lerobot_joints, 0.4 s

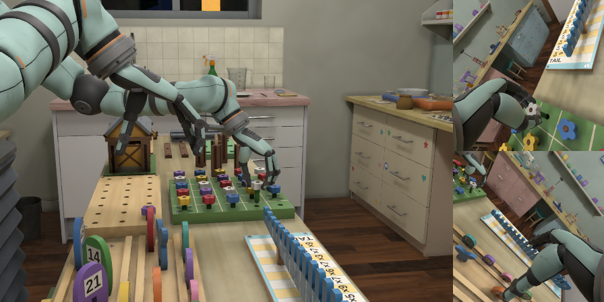R joints 43 54 -35 134 79 -121 106, 430 -183 198, 0 0 -100, 100 0 0, 81, tips 13 -10 103, 18 89 104, 3 90 105. L joints 50 20 -25 63 56 -69 17, 632 123 50, 0 0 -100, -88 47 0, 20, tips 13 -23 105, 20 -55 105, 6 -56 105. Torso joints 265. Base. Camera 424 -813 334, 15 96 -22, 99 -15 0
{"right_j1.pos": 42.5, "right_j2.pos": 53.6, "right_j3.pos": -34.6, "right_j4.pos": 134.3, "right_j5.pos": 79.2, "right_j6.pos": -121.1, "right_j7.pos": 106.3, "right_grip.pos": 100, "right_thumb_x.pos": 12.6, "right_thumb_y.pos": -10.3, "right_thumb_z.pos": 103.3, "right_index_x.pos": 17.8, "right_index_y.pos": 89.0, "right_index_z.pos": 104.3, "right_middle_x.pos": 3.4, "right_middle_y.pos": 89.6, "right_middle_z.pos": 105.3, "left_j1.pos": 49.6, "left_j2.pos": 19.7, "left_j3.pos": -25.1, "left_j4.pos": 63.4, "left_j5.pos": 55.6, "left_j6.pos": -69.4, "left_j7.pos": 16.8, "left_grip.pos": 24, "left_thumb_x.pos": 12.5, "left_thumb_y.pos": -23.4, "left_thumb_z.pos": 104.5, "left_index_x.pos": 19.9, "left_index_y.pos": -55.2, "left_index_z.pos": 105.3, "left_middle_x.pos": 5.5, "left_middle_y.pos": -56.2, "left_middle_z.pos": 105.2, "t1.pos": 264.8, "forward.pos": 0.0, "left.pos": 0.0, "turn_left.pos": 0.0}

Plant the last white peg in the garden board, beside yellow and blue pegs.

{"right_j1.pos": 42.5, "right_j2.pos": 53.6, "right_j3.pos": -34.6, "right_j4.pos": 134.3, "right_j5.pos": 79.2, "right_j6.pos": -121.0, "right_j7.pos": 106.3, "right_grip.pos": 100, "right_thumb_x.pos": 12.6, "right_thumb_y.pos": -10.3, "right_thumb_z.pos": 103.3, "right_index_x.pos": 17.8, "right_index_y.pos": 89.0, "right_index_z.pos": 104.3, "right_middle_x.pos": 3.4, "right_middle_y.pos": 89.6, "right_middle_z.pos": 105.3, "left_j1.pos": 49.5, "left_j2.pos": 19.5, "left_j3.pos": -25.3, "left_j4.pos": 62.5, "left_j5.pos": 55.6, "left_j6.pos": -68.3, "left_j7.pos": 15.4, "left_grip.pos": 6, "left_thumb_x.pos": 13.5, "left_thumb_y.pos": -35.1, "left_thumb_z.pos": 101.6, "left_index_x.pos": 19.0, "left_index_y.pos": -49.3, "left_index_z.pos": 103.6, "left_middle_x.pos": 5.4, "left_middle_y.pos": -52.1, "left_middle_z.pos": 104.2, "t1.pos": 264.8, "forward.pos": 0.0, "left.pos": 0.1, "turn_left.pos": 0.0}
